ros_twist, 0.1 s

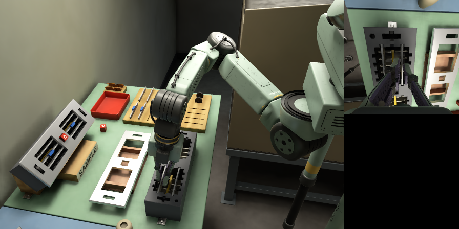R 581 124 61, 11 0 -99, 99 0 11, 8. Base. Camera 428 666 706, 18 -78 -61, -98 -21 -2

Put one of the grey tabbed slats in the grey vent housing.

twist: {linear: {x: 0.031, y: -0.057, z: 0.048}, angular: {x: 0.00, y: 0.00, z: 0.00}}
gripper: {position: 0.018}
cmd_vel: {linear: {x: 0.000, y: 0.000}, angular: {z: 0.00}}
